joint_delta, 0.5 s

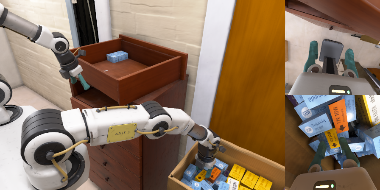R joints 25 92 2 40 -2 45 -12, 549 -398 621, 5 -1 -100, -20 -98 0, 34. L joints -10 -15 5 142 -6 37 19, 346 115 966, 30 0 -96, 0 -100 0, 72. Torso joints 590. Camera -67 -557 1350, 67 54 -51, 63 -78 0

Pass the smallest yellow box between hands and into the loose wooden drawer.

R499586500385501528497500
